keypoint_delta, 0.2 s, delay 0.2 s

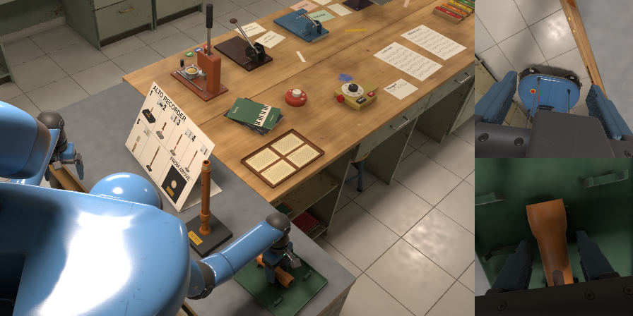R 213 1378 853, 11 99 -11, -71 0 -71, 58. L -487 1190 1071, 0 100 0, 99 0 10, 94. Base. Camera 1409, 4 71 70, 100 -6 0

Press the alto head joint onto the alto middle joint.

R500503500472499471529499528 L500500500 B500500500
